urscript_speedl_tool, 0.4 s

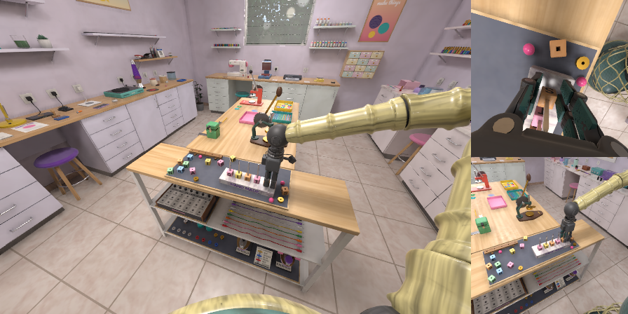R 160 510 517, 0 100 0, -36 0 -93, 36. Base. Head -12 36. Camera 578, 0 59 81, 100 0 0

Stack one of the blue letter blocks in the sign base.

speedl(in_tool([-0.001, 0.001, -0.088, 0.00, 0.00, -0.02]), a=5)
rq_move(182)
set_base([0.000, 0.000, 0.000])
set_head([0.00, 0.00])
